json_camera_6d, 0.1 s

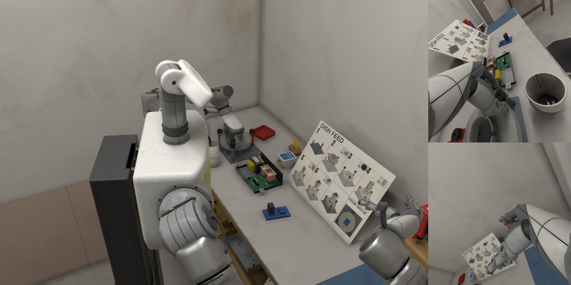R 437 149 1065, -9 -34 94, 99 3 10, 104, tips 9 -10 133, 25 112 135, 7 113 135, -11 113 131. L 85 12 1922, 3 83 55, -66 -40 63, 18, tips 15 -27 134, 17 -74 136, 7 -49 69, -11 -46 61. Base. Camera 1165, -4 -83 -55
{"right": {"position": [0.437, 0.149, 1.065], "rotation": [0.058, -0.942, -0.331, 0.994, 0.026, 0.102], "gripper": 0.104, "thumb": [0.009, -0.010, 0.133], "index": [0.025, 0.112, 0.135], "middle": [0.007, 0.113, 0.135], "ring": [-0.011, 0.113, 0.131]}, "left": {"position": [0.085, 0.012, 1.922], "rotation": [-0.748, 0.382, -0.543, -0.664, -0.398, 0.634], "gripper": 0.018, "thumb": [0.015, -0.027, 0.134], "index": [0.017, -0.074, 0.136], "middle": [0.007, -0.049, 0.069], "ring": [-0.011, -0.046, 0.061]}, "base": [0.000, 0.000, 0.000]}

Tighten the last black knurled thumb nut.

{"right": {"position": [0.438, 0.149, 1.065], "rotation": [0.058, -0.942, -0.332, 0.995, 0.025, 0.101], "gripper": 0.104, "thumb": [0.009, -0.010, 0.133], "index": [0.025, 0.112, 0.135], "middle": [0.007, 0.113, 0.135], "ring": [-0.011, 0.113, 0.131]}, "left": {"position": [0.085, 0.011, 1.921], "rotation": [-0.340, 0.528, -0.778, -0.940, -0.162, 0.301], "gripper": 0.021, "thumb": [0.014, -0.025, 0.135], "index": [0.017, -0.075, 0.136], "middle": [0.006, -0.047, 0.077], "ring": [-0.011, -0.043, 0.068]}, "base": [0.000, 0.000, 0.000]}
